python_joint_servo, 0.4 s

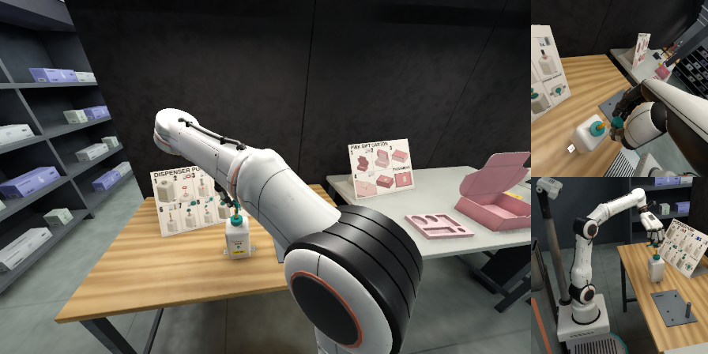R joints -36 7 81 -79 123 56, 532 172 1013, 1 0 -100, 38 -92 0, 23, tips 21 45 176, 33 89 178, 8 90 177, -14 61 80, -31 59 72. Torso joints 280. Base. Camera 31 144 1374, 87 -13 -48, -14 -99 0
arm.servo_j([-0.620, 0.121, 1.405, -1.387, 2.154, 0.982])
arm.gripper.move(0.023)
arm.move_thumb(0.021, 0.045, 0.176)
arm.move_index(0.033, 0.089, 0.178)
arm.move_middle(0.008, 0.090, 0.177)
arm.move_ring(-0.014, 0.061, 0.080)
arm.move_little(-0.031, 0.059, 0.072)
torso.move(0.280)
base.move(0.000, 0.000, 0.000)

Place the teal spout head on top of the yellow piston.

arm.servo_j([-0.620, 0.144, 1.432, -1.335, 2.060, 1.082])
arm.gripper.move(0.009)
arm.move_thumb(0.022, 0.059, 0.172)
arm.move_index(0.032, 0.081, 0.176)
arm.move_middle(0.008, 0.082, 0.175)
arm.move_ring(-0.015, 0.060, 0.080)
arm.move_little(-0.030, 0.059, 0.073)
